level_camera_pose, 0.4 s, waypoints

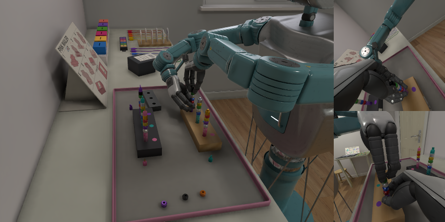R 108 483 803, 70 67 -23, -31 0 -95, 6, tips 16 37 124, 23 56 125, 6 59 124. L 108 411 800, 1 100 0, 47 0 -88, 5, tips 16 -37 124, 24 -59 126, 6 -54 123. Base. Camera 547, 1 54 84, 100 -3 0
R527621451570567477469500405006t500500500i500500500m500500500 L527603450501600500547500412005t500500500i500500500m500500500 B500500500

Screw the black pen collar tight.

R527621451570567477469501405000t499514494i499497499m500494498 L527602450500600500480500402000t500490497i498509497m500501500
